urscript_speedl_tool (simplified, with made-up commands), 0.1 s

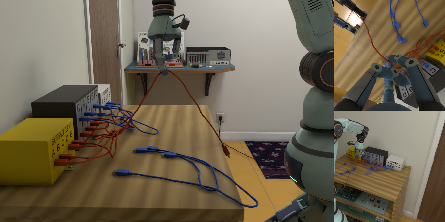R -3 129 908, 4 98 -21, -99 1 -14, 12, tips 0 28 100, 7 2 145, -7 2 145. Base. Camera 1160, 0 26 96, 100 1 0

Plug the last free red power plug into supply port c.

speedl(in_tool([0.000, 0.000, 0.000, 0.00, 0.00, 0.00]), a=5)
rq_move(255)
set_thumb([0.000, 0.010, 0.012])
set_index([0.000, 0.000, 0.000])
set_middle([0.000, 0.000, 0.000])
set_base([0.000, 0.000, 0.00])
